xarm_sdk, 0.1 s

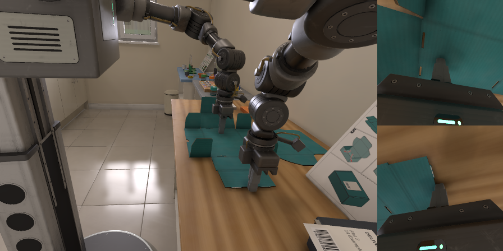R 479 -178 14, 0 -1 -100, -11 -99 1, 0. L 516 174 15, 0 0 -100, -10 -99 0, 0. Base. Camera 211 -578 366, 20 90 -39, 98 -19 5
right.set_servo_cartesian([478.6, -178.0, 14.5, 179.5, -0.1, -6.1])
right.set_gripper_position(0)
left.set_servo_cartesian([515.9, 173.8, 15.0, -179.9, -0.2, -5.8])
left.set_gripper_position(0)
base.move(0.0, 0.0, 0.0)

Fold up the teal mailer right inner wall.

right.set_servo_cartesian([480.3, -172.0, 24.3, 180.2, -0.1, -6.1])
left.set_servo_cartesian([516.1, 174.5, 6.7, -180.1, -0.2, -5.9])
left.set_gripper_position(3)
